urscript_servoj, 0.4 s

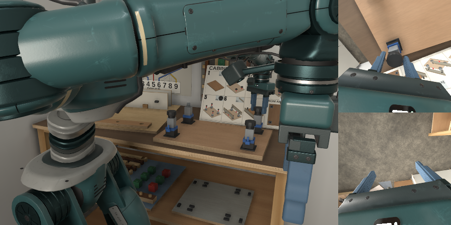R joints 101 48 -90 89 -83 98 -138, 502 -264 273, 0 0 -100, 0 100 0, 110. L joints 93 18 107 65 79 75 151, 403 625 121, 0 0 -100, -79 62 0, 49. Torso joints 420. Base. Camera 474 -620 462, -34 89 -29, 93 36 0
servoj([1.7585, 0.8425, -1.5708, 1.5616, -1.4460, 1.7119, -2.4132]) # right
rq_move(0) # right
servoj([1.6237, 0.3121, 1.8741, 1.1339, 1.3809, 1.3091, 2.6349]) # left
rq_move(142) # left
set_torso([0.420])
set_base([0.000, 0.000, 0.0000])

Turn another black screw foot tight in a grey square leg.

servoj([1.6283, 0.3139, 1.8796, 1.1334, 1.3721, 1.3040, 2.4520]) # left
rq_move(186) # left
